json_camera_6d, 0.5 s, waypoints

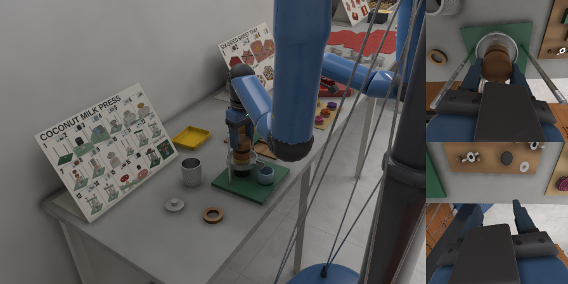R 329 -84 1335, 5 84 54, 41 -51 76, 61. L 93 -2 1205, 5 84 53, 76 -38 53, 56. Base. Camera 788, -6 -84 -54
{"right": {"position": [0.329, -0.084, 1.335], "rotation": [-0.910, -0.181, 0.374, 0.412, -0.510, 0.755], "gripper": 0.061}, "left": {"position": [0.093, -0.002, 1.205], "rotation": [-0.648, -0.381, 0.659, 0.760, -0.378, 0.529], "gripper": 0.056}, "base": [0.000, 0.000, 0.000]}

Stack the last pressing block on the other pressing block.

{"right": {"position": [0.330, -0.084, 1.335], "rotation": [-0.910, -0.181, 0.374, 0.412, -0.510, 0.755], "gripper": 0.061}, "left": {"position": [0.092, 0.004, 1.209], "rotation": [-0.648, -0.381, 0.659, 0.760, -0.378, 0.529], "gripper": 0.045}, "base": [0.000, 0.000, 0.000]}
